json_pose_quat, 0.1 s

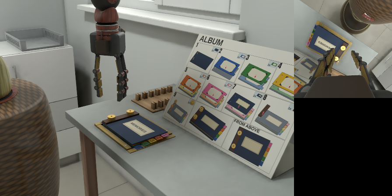R 385 -37 115, 0 0 -100, -52 86 0, 60. Base. Camera -108 -814 452, 59 72 -37, 77 -63 0
{"arm": {"position": [0.385, -0.037, 0.115], "rotation": [0.000, -0.268, 0.963, -0.002], "gripper": 0.060}, "base": [0.000, 0.000, 0.000]}

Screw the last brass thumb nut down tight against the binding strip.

{"arm": {"position": [0.385, -0.037, 0.123], "rotation": [-0.002, -0.267, 0.964, -0.001]}}
